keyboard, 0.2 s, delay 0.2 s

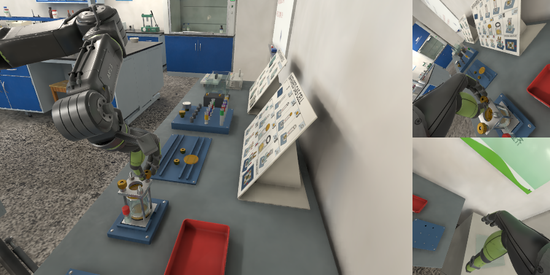R -298 43 41, 0 100 0, 90 0 -44, 96, tips 15 -12 123, 21 106 124, 4 106 125, -13 107 122, -28 104 102. L -134 331 439, -6 99 12, -44 8 -89, 10, tips 15 -35 125, 25 -60 126, 6 -59 125, -10 -43 56, -22 -42 51. Base. Camera 467, 1 48 88, 100 -1 0

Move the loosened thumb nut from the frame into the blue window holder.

L> r2 q7 x10
